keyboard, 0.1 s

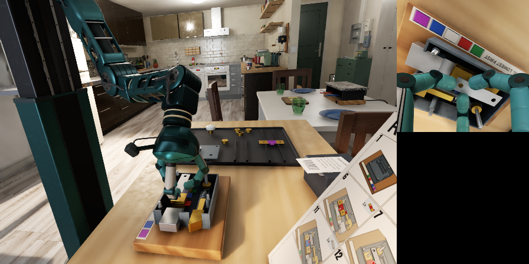R -65 292 444, -5 100 4, 20 -3 98, 21, tips 0 -19 135, 16 9 136, -16 9 136. Base. Camera 1154, -2 33 95, 100 7 0

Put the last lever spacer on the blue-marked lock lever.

> f1 x15
